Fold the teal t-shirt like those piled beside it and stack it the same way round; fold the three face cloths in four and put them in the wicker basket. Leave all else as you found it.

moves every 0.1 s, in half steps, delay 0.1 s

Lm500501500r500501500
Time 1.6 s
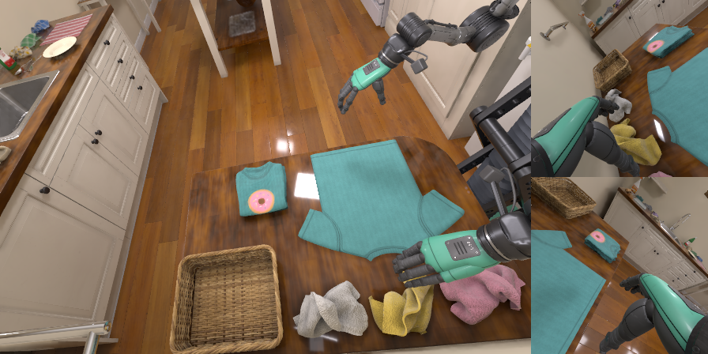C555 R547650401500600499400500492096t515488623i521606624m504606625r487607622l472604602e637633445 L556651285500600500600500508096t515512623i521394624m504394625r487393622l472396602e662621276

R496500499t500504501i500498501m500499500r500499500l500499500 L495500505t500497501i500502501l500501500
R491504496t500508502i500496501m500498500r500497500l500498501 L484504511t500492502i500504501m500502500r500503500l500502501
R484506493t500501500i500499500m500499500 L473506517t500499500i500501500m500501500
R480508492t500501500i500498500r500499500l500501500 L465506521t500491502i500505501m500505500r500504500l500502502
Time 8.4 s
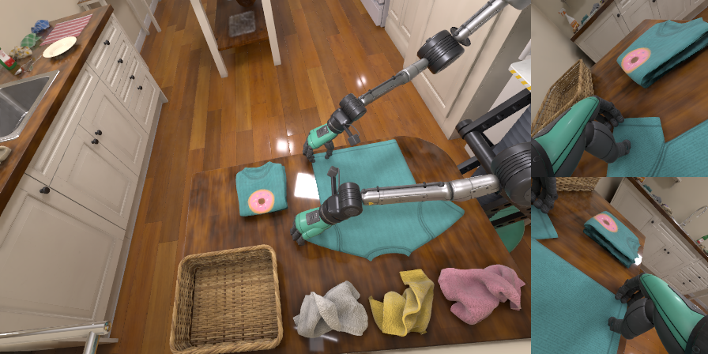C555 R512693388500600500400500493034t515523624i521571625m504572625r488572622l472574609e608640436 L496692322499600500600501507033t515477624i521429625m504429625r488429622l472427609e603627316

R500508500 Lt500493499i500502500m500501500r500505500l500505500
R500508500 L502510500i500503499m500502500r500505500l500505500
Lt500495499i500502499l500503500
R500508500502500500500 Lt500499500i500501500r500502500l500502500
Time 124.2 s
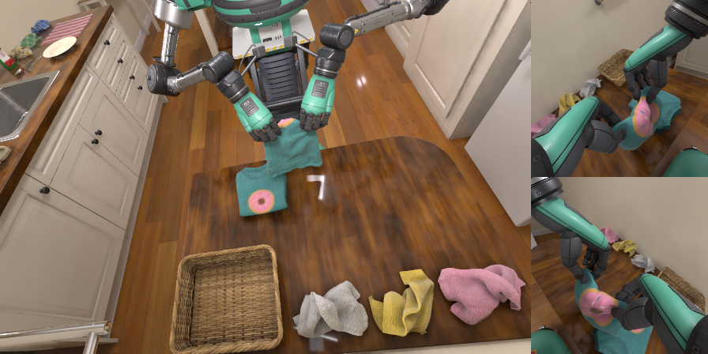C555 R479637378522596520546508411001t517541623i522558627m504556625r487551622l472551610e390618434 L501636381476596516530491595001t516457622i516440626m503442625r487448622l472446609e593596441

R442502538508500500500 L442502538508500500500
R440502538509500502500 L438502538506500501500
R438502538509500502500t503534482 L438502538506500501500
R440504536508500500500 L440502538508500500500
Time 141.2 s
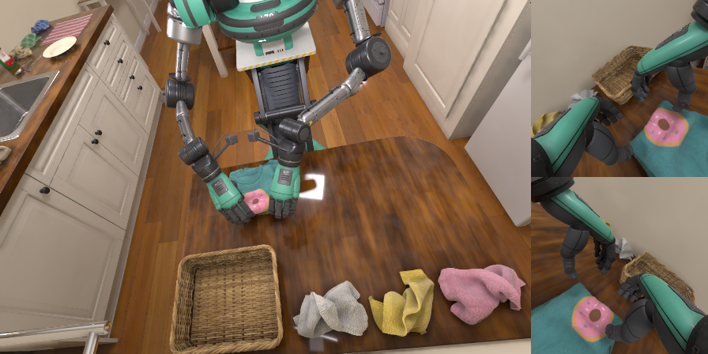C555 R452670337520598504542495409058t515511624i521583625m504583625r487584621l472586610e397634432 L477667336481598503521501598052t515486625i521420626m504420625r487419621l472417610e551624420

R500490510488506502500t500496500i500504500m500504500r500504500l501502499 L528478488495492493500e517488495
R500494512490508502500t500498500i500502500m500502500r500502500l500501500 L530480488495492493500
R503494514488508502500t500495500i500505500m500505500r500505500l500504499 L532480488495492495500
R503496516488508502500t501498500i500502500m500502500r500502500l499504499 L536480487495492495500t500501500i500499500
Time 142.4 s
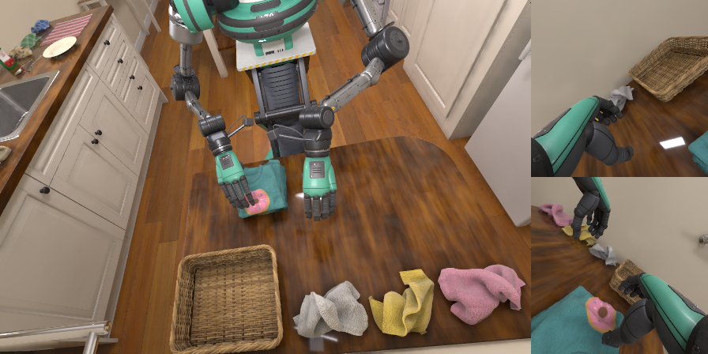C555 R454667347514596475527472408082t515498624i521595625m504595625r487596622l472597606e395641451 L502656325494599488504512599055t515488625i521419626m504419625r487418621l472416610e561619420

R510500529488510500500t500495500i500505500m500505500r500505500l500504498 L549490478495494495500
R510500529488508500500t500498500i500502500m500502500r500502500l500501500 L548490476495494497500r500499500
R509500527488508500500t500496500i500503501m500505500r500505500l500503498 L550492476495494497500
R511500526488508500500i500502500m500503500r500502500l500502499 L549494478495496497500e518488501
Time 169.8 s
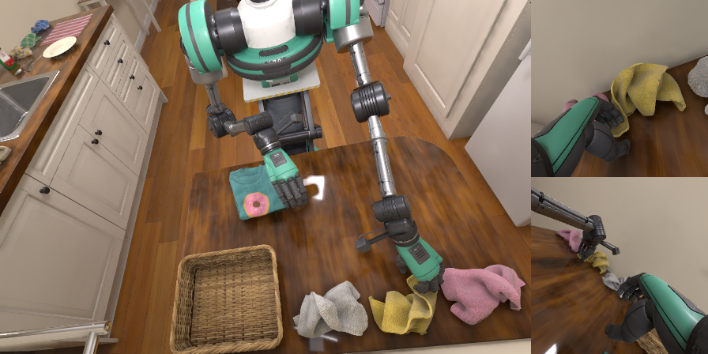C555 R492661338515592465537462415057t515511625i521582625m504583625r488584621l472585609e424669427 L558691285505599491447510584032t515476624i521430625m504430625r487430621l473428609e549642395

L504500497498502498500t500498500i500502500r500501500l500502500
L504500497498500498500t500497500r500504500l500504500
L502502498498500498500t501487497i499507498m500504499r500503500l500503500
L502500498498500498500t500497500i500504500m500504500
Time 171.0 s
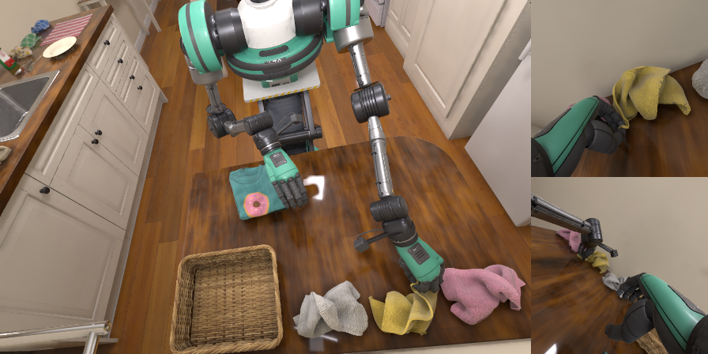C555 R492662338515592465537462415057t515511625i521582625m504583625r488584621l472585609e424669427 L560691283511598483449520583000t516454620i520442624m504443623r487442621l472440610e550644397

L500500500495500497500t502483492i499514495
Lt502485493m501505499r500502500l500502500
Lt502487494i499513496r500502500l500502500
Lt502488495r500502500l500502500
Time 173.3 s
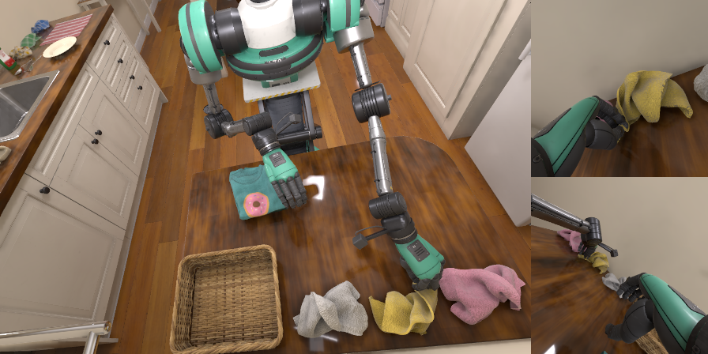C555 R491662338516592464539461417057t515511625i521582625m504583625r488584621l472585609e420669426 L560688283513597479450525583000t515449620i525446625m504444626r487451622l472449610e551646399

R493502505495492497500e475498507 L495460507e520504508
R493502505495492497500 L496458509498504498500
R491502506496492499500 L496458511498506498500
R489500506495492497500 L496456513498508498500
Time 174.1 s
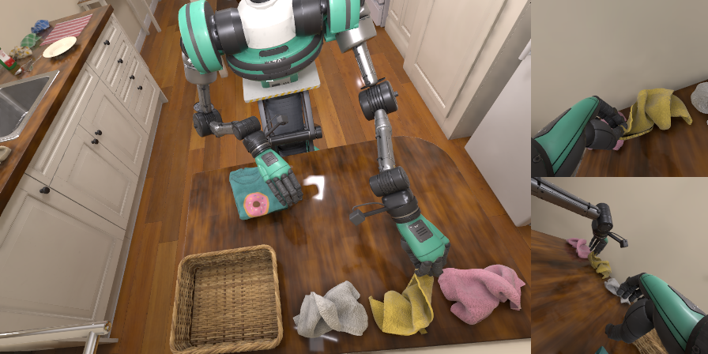C555 R488663340524589461547454424057t515511625i521582625m504583625r488584621l472585609e409667429 L558671287513596474457529586000t515449620i523446626m504444626r487451622l472449610e558649403

R489502506495490497500 L490452522498510498500
R489502508493488495500 L489452527496512499500
R489502508493488495500 L487452529496512499500
R487504507495490497500 L488452531496512499500
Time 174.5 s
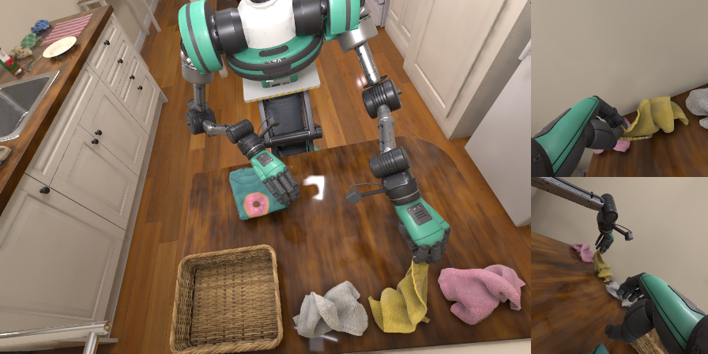C555 R486663342530586459551450430057t515511625i521582625m504583625r488584621l472585609e402666432 L556661292512595470464532588000t515449620i523446626m504444626r487451622l472449610e561650407

R487504507495490497500 L486454533498514500500
R489504506495488495500 L486454535498514500500
R489502506495488495500 L485456538496514499500
R489504506495490495500 L485458538496516499500e526500519
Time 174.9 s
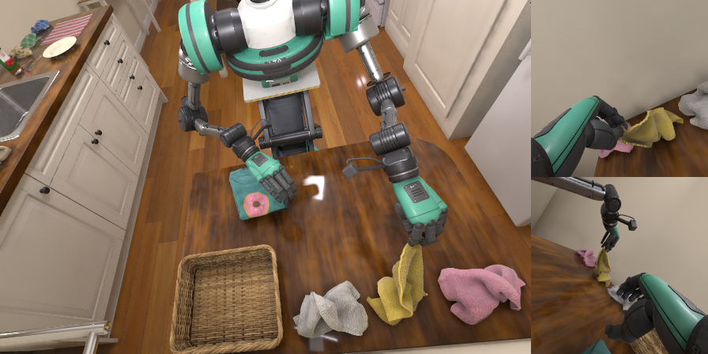C555 R484664343535584459555445437057t515511625i521582625m504583625r488584621l472585609e394662433 L553651299510594467473535590000t514449620i523446626m504444626r487451622l472449610e565652410

R489504506495490497500 L485460540496516499500
R489502506497490496500 L483462540496516501500
R491502506497490496500 L483464540498516500500
R491502506497490494500 L483468540498516500500
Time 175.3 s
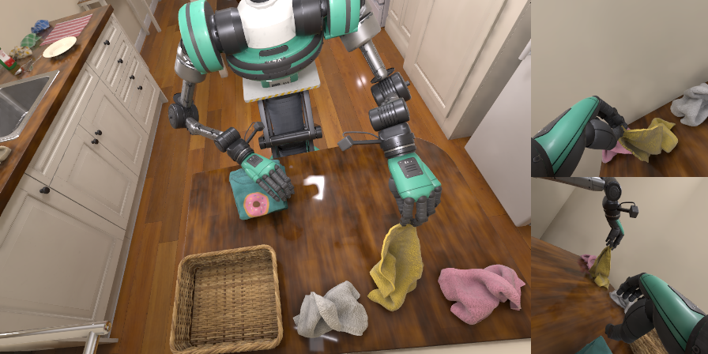C555 R481664345541581459558442443057t515511625i521582625m504583625r488584621l472585609e387658433 L549642307507592462484538591000t514449620i523446626m504444626r487451622l472449610e570652414

R491502506495492495500 L485468538496516499500
R491502506495492497500 L485472538498514500500
R493504505497492496500 L484474536498514500500l500501500
R493502503497492496500 L486476533498512500500
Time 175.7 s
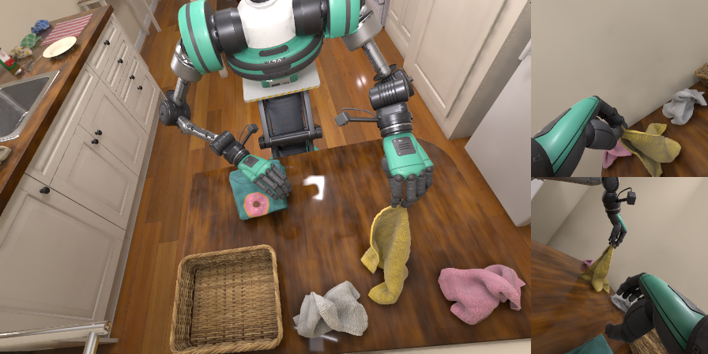C555 R480665346546579459559438448057t515511625i521582625m504583625r488584621l472585609e381653433 L546636315503592460494540591000t514449620i523446626m504444626r487451622l472449610e574652418

R493502503 L488480531498512500500
R494500503500496498500 L489482527498510500500
R496500503500494498500 L490486524498510500500
R496500503498496498500 L495492515
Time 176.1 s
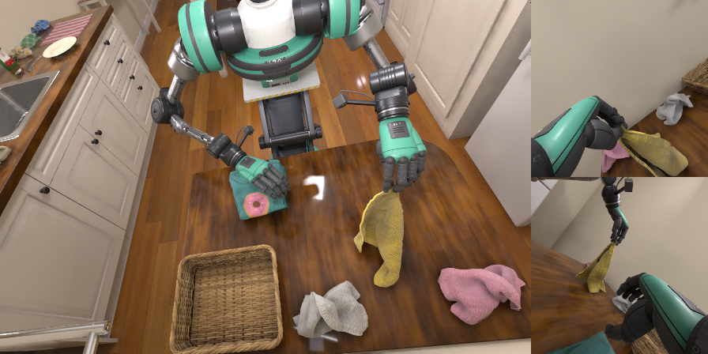C555 R478665347549577460560437451057t515511625i521582625m504583625r488584621l472585609e376648432 L543631322499591458502542591000t514449620i523446626m504444626r487451622l472450610e576653421

L497496507
hold
hold
hold
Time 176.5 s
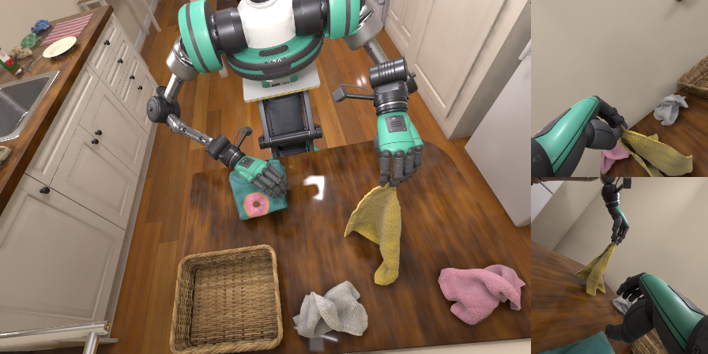C555 R478665347551576460560436453057t515511625i521582625m504583625r488584621l472585609e375646431 L542630324498591458504542591000t514449620i523446626m504444626r487451622l472450610e576653422

R500494500 L500494500
R500482500e497480496 L500482500e502484502
R500468500e495458495 L500466502e501466506
R500454500e495444495 L500452502498500500500e498452509
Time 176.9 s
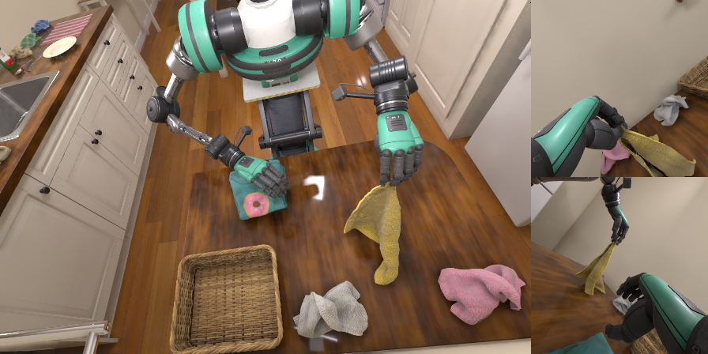C555 R478664347551577460560436453057t515511625i521582625m504583625r488584621l472585609e374645431 L542629324498591458504542591000t514449620i523446626m504444626r487451622l472450610e577652421

R500446502e495442497 L500446502e495450505
R498446502e495444497 L500446502e496448501
R500454500500500500500e498448498 L500454500e496452503
R500460500e498450498 L500462498e497456507
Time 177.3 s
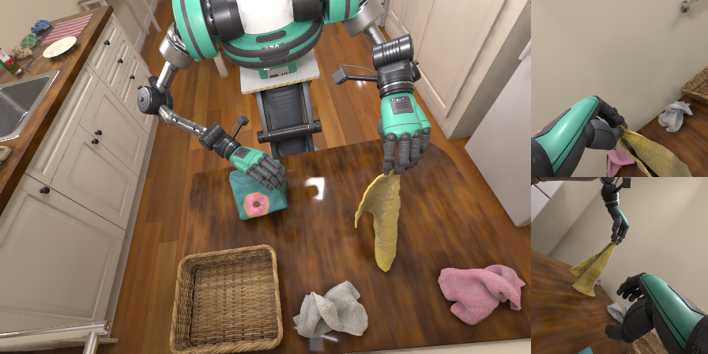C555 R478653347551576460560435453057t515511625i521582625m504583625r488584621l472585609e373633430 L542617324498590457504543590000t514449620i523446626m504444626r487451622l472450610e576641422

R500458500e498450498 L500460498e497456505
R500460500e500452498 L500460500e497456505
R500460500e500452498 L500460502e497456507
R500462500e500452500 L500462500e497456507
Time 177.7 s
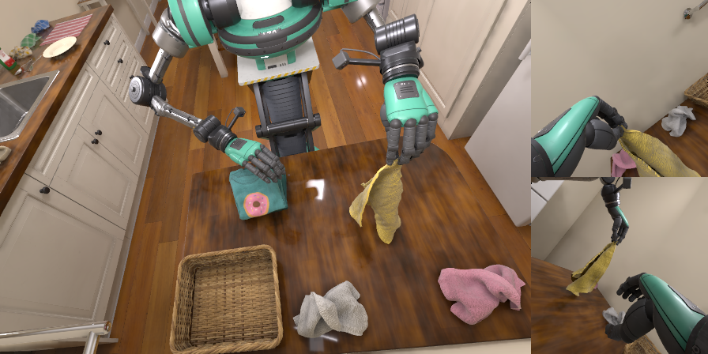C555 R478644347551576460560435453057t515511625i521582625m504583625r488584621l472585609e373623429 L542609324498590457504543590000t514449620i523446626m504444626r487451622l472450610e575631423

R500462500e500450498 L500462500e495456505
R500468500e500452498 L500468500e496460509
R500480500e500460498 L500480500e496470511
R500494500502500500500
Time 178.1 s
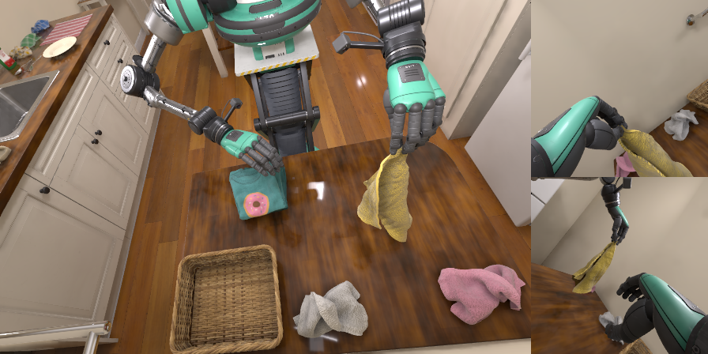C555 R478636347551576460560435453057t515511625i521582625m504583625r488584621l472585609e373613429 L542601324498590457504543590000t514449620i523446626m504444626r487451622l472450610e574622424

L500502500
hold
hold
hold
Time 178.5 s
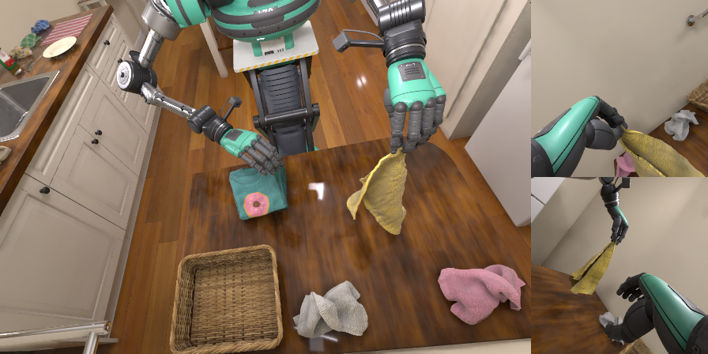C555 R478636347551577461560436453057t515511625i521582625m504583625r488584621l472585609e373610429 L542601324498590457504543590000t514449620i523446626m504444626r487451622l472450610e574621425

hold
hold
hold
hold
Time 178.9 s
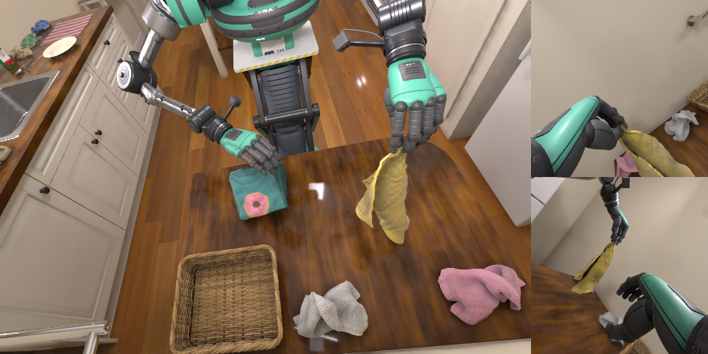C555 R478636347551577461560436453057t515511625i521582625m504583625r488584621l472585609e373610429 L542600324498590457504543590000t514449620i523446626m504444626r487451622l472450610e574621425

hold
hold
hold
hold
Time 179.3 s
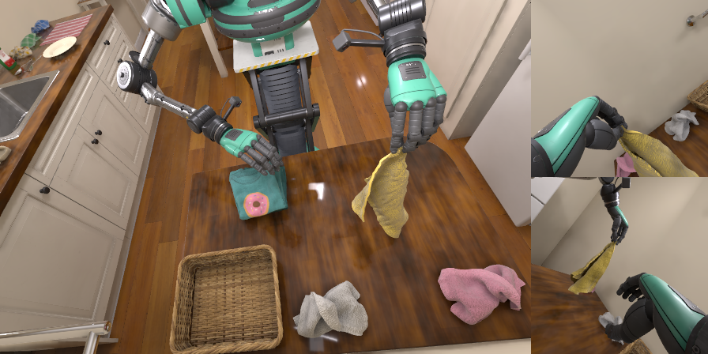C555 R478636347551577461560436453057t515511625i521582625m504583625r488584621l472585609e373610429 L542600324498590457504543590000t514449620i523446626m504444626r487451622l472450610e574621425

hold
hold
hold
hold
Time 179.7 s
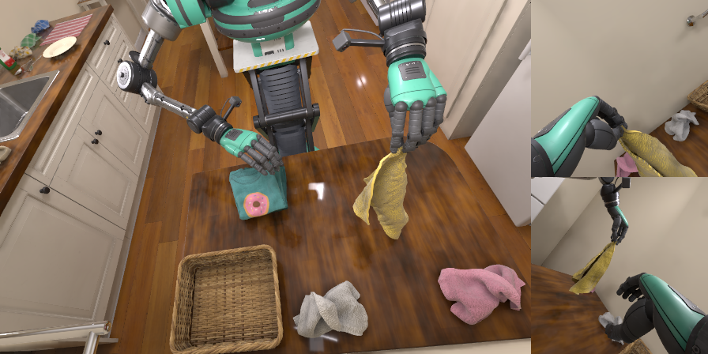C555 R478636347551577461560436453057t515511625i521582625m504583625r488584621l472585609e373610429 L542600324498590457504543590000t514449620i523446626m504444626r487451622l472450610e574621425

hold
hold
hold
hold
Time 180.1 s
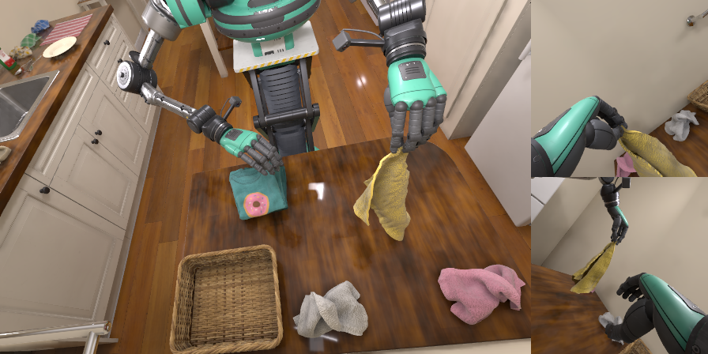C555 R478636347551577461560436453057t515511625i521582625m504583625r488584621l472585609e373610429 L542600324498590457504543590000t514449620i523446626m504444626r487451622l472450610e574621425

hold
hold
hold
hold
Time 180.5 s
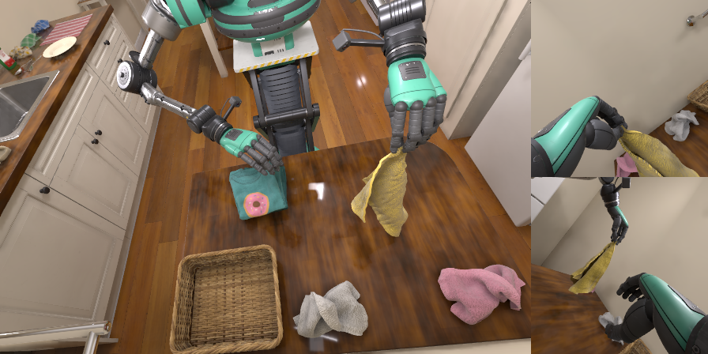C555 R478636347551577461560436453057t515511625i521582625m504583625r488584621l472585609e373610429 L542600324498590457504543590000t514449620i523446626m504444626r487451622l472450610e574621425

hold
hold
hold
hold
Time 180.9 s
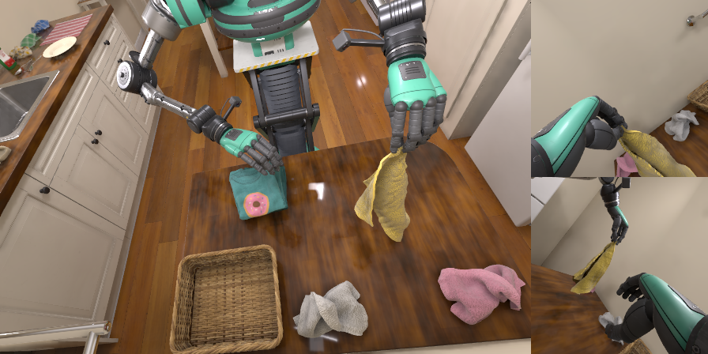C555 R478636347551577461560436453057t515511625i521582625m504583625r488584621l472585609e373610429 L542600324498590457504543590000t514449620i523446626m504444626r487451622l472450610e574621425

hold
hold
hold
hold
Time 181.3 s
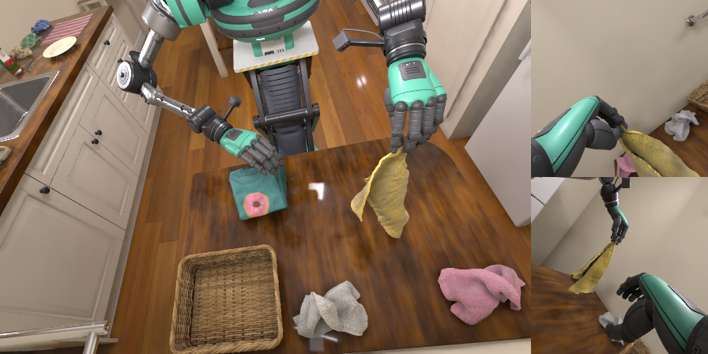C555 R478636347551577461560436453057t515511625i521582625m504583625r488584621l472585609e373610429 L542600324498590457504543590000t514449620i523446626m504444626r487451622l472450610e574621425

hold
hold
hold
hold
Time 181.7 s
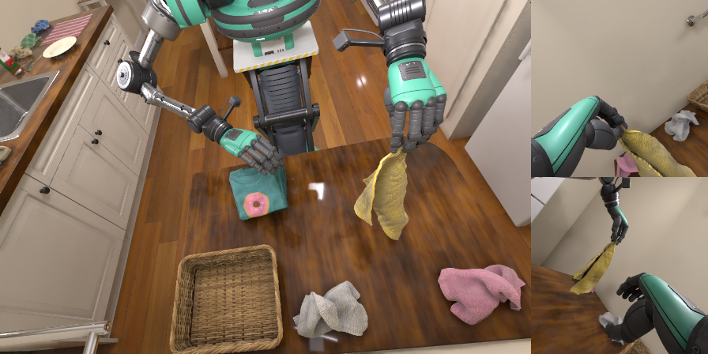C555 R478636347551577461560436453057t515511625i521582625m504583625r488584621l472585609e373610429 L542600324498590457504543590000t514449620i523446626m504444626r487451622l472450610e574621425

hold
hold
hold
hold
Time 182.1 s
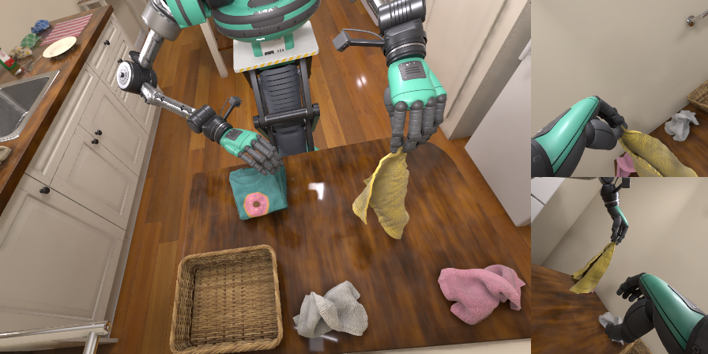C555 R478636347551577461560436453057t515511625i521582625m504583625r488584621l472585609e373610429 L542600324498590457504543590000t514449620i523446626m504444626r487451622l472450610e574621425

hold
R498500500502502498500 L498498502502506498500
R498502500505502495500 L499498504502510498500
R500504500507502495500 L499498504502514500500
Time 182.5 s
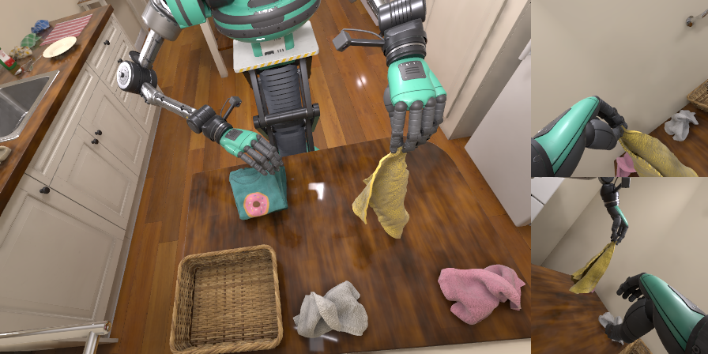C555 R478636347551577461560436452057t515511625i521582625m504583625r488584621l472585609e373610429 L542600324498591458506542590000t514449620i523446626m504444626r487451622l472450610e575620425

R498504498509504492500 L499500506502516500500
R498506500510504490500 L499500506502518498500
R498506500510504490500t500501500i500499500r499499500 L497500507502518498500
R498506498513504491500i501500500m500499500 L498498509502520498500
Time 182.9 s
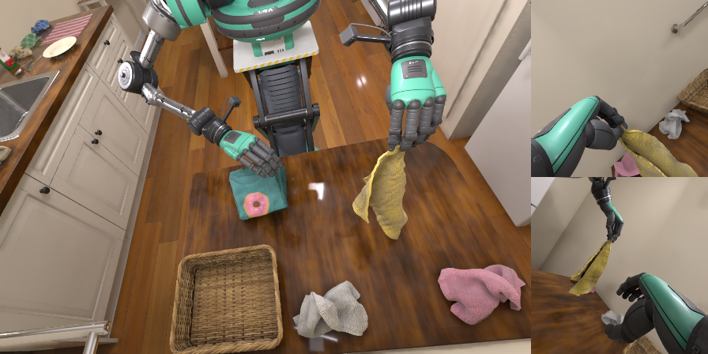C555 R478637347555576464555436447057t515511625i521582625m504583625r488584621l472585609e373611430 L541600325494591459516541590000t514449620i523446626m504444626r487451622l472450610e577619426

R498506498512506489500l500499500 L498498509502522498500
R498508500512506488500 L498498509502522498500i497520490
R498510500514506487500i500499500 L498498509502524498500
R496508499516506487500 L498498509502526498500
